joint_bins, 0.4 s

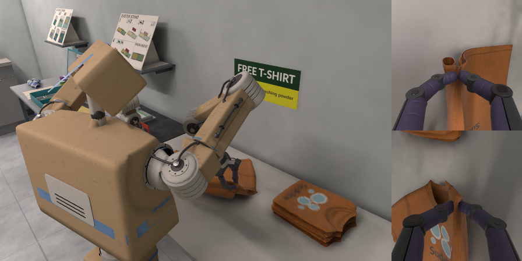R joints 122 9 -123 127 -74 -5 24, 378 -232 903, 35 -28 -89, -93 0 -36, 0, tips 0 -9 145, 0 8 146. L joints 120 17 -119 130 -70 -10 20, 379 197 903, 36 8 -93, 93 0 37, 0, tips 0 10 144, 0 -6 143. Torso joints 452. Base. Camera -443 -657 1579, 73 52 -44, 56 -83 -5

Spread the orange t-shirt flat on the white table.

124 125 125 135 131 124 137 0 128 128 128 128 128 128 123 126 126 134 129 123 135 0 128 128 128 128 128 128 129 128 128 128
